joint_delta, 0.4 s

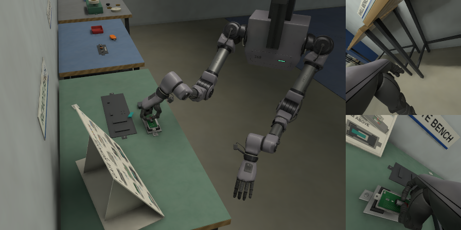R joints 39 12 82 -21 -99 49, 600 -444 825, 1 1 -100, 46 -89 0, 0, tips 14 34 107, 22 55 109, 5 45 63, -12 43 57, -28 40 51. L joints 27 -14 65 163 55 -173, 623 26 596, 0 0 -100, -100 -1 0, 96, tips 15 12 123, 26 -105 124, 5 -106 125, -16 -106 122, -40 -102 103. Torso joints 277. Base. Camera 1644 136 1673, -75 -33 -57, -41 91 0

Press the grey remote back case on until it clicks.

R517504512503478482503t501499502i500505501m500498508r500499505l500499504 L500500499500499500500 B500500500
